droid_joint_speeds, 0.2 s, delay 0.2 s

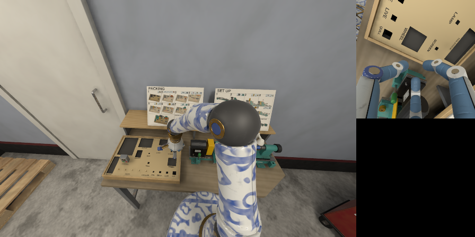R joints -18 22 14 118 -14 35 41, 430 201 168, 12 2 -99, 99 1 12, 29, tips 0 -23 147, 20 11 147, -19 11 146. Torso joints 580. Base. Head 4 42. Camera 23 157 811, 74 5 -67, 7 -100 0

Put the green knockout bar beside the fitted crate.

[0.61, -0.15, -0.03, 0.20, 0.17, -0.13, -0.77, 0.79, 0.000, 0.000, 0.000, 0.000, 0.000, 0.000, 0.000, 0.000, 0.000, 0.000, 0.000, 0.000, 0.00, 0.00, 0.00]
